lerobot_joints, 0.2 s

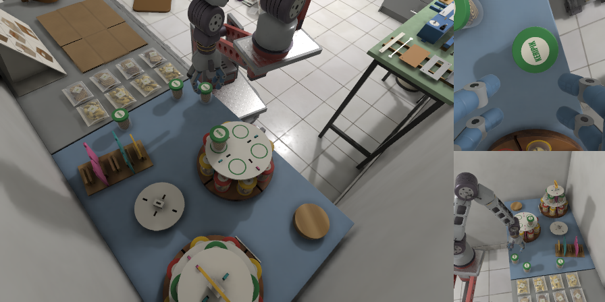R joints 73 17 136 1 27 -158, 396 -358 904, 1 -1 -100, 11 99 -1, 54, tips 19 -35 146, 18 35 146, -18 35 146, -18 -35 146. Torso joints 399. Base. Camera 971 -628 1543, -41 28 -87, 47 88 7
{"j1.pos": 73.4, "j2.pos": 17.1, "j3.pos": 135.6, "j4.pos": 1.3, "j5.pos": 26.6, "j6.pos": -158.4, "grip.pos": 43, "thumb_x.pos": 18.7, "thumb_y.pos": -34.9, "thumb_z.pos": 146.3, "index_x.pos": 18.4, "index_y.pos": 34.9, "index_z.pos": 146.2, "middle_x.pos": -18.4, "middle_y.pos": 35.1, "middle_z.pos": 146.3, "ring_x.pos": -18.4, "ring_y.pos": -35.0, "ring_z.pos": 146.4, "t1.pos": 398.6, "forward.pos": 0.0, "left.pos": 0.0, "turn_left.pos": 0.0}

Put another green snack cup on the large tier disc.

{"j1.pos": 77.9, "j2.pos": 17.7, "j3.pos": 139.3, "j4.pos": 0.7, "j5.pos": 22.3, "j6.pos": -162.0, "grip.pos": 42, "thumb_x.pos": 18.7, "thumb_y.pos": -34.8, "thumb_z.pos": 146.3, "index_x.pos": 18.4, "index_y.pos": 34.7, "index_z.pos": 146.2, "middle_x.pos": -18.4, "middle_y.pos": 35.5, "middle_z.pos": 146.4, "ring_x.pos": -18.4, "ring_y.pos": -34.9, "ring_z.pos": 146.4, "t1.pos": 398.6, "forward.pos": 0.0, "left.pos": 0.1, "turn_left.pos": 0.0}
